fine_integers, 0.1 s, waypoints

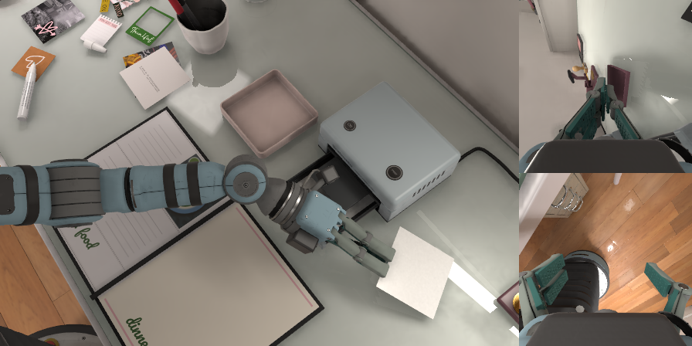R 454 -212 -20, 0 0 -100, 0 -100 0, 120. L 629 339 54, 88 -27 -40, -38 12 -92, 0. Camera 543 89 848, -13 42 -90, 99 16 -7
45414,-21194,-1966,-31412,-1,15,11993,62894,33937,5357,-13039,17655,-11596,0

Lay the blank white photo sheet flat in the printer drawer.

45439,-21183,-1995,-31418,-1,1,11999,62621,34077,6230,-12461,16949,-12190,4
